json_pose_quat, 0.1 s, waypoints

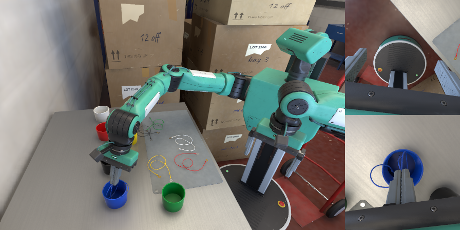R 830 -285 104, 28 -1 -96, 36 -93 11, 0. L 530 67 222, 0 0 -100, 0 -100 0, 110. Camera 1026 105 641, -64 -53 -56, -66 75 4
{"right": {"position": [0.830, -0.285, 0.104], "rotation": [0.032, 0.972, 0.189, 0.136], "gripper": 0.000}, "left": {"position": [0.530, 0.067, 0.222], "rotation": [0.001, -1.000, 0.000, 0.001], "gripper": 0.110}}

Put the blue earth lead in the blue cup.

{"right": {"position": [0.830, -0.285, 0.092], "rotation": [0.064, 0.904, 0.404, 0.125]}, "left": {"rotation": [0.000, -1.000, 0.000, 0.001]}}
